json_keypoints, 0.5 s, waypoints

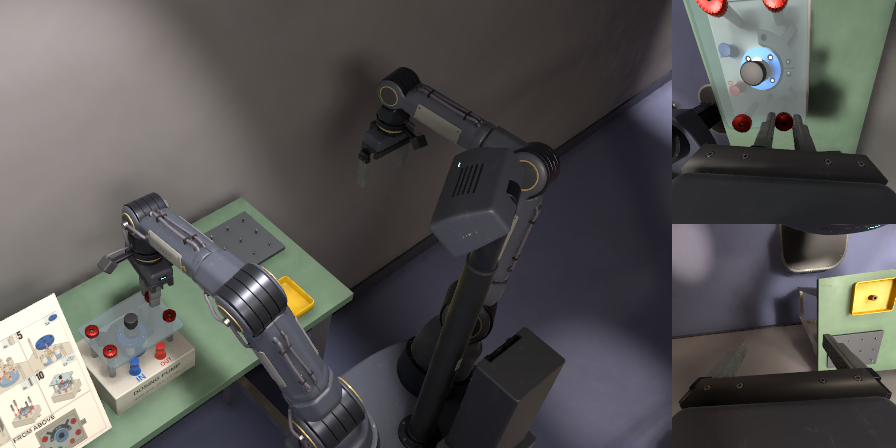R 396 -243 256, 0 0 -100, 0 100 0, 110. L 477 306 145, -1 0 -100, 99 -12 -1, 24. Base. Camera -464 889 1479, 46 -54 -71, -67 -73 12
{"right": {"points": [396.3, -242.7, 376.4, 396.0, -307.8, 256.5, 396.2, -177.8, 256.3]}, "left": {"points": [477.3, 305.4, 264.5, 498.7, 303.0, 144.4, 454.6, 308.1, 144.6]}, "base": [0.0, 0.0, 0.000]}

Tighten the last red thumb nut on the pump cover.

{"right": {"points": [396.4, -242.7, 376.4, 396.0, -307.8, 256.5, 396.2, -177.8, 256.3]}, "left": {"points": [477.7, 306.0, 264.7, 481.9, 296.4, 144.7, 472.4, 314.0, 144.6]}, "base": [0.0, -0.2, 0.000]}
